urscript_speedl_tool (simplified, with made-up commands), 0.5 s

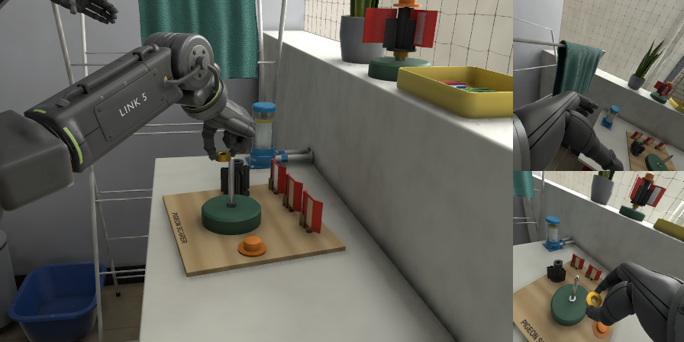R -49 241 687, -18 93 33, 88 0 48, 11, tips 13 23 104, 13 56 105, 5 37 55, -8 34 49, -18 33 44. L -361 49 1075, 63 51 -59, -66 -5 -75, 81, tips 13 10 103, 18 -89 104, 3 -89 105, -11 -90 102, -24 -88 86. Base. Camera 1257, 1 37 93, 100 -1 0

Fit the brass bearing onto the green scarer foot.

right: speedl(in_tool([0.064, 0.057, 0.039, 0.00, 0.00, 0.00]), a=5)
right: rq_move(255)
right: set_thumb([0.000, 0.000, 0.000])
right: set_index([0.000, 0.000, 0.000])
right: set_middle([0.000, 0.002, -0.001])
right: set_ring([0.000, 0.000, 0.000])
right: set_little([0.000, 0.000, 0.000])
left: speedl(in_tool([-0.001, -0.001, -0.001, 0.00, 0.00, 0.00]), a=5)
left: rq_move(0)
left: set_thumb([0.000, 0.000, 0.000])
left: set_index([0.000, 0.000, 0.000])
left: set_middle([0.000, 0.000, 0.000])
left: set_ring([0.000, 0.000, 0.000])
left: set_little([0.000, 0.000, 0.000])
set_base([0.000, 0.000, 0.000])
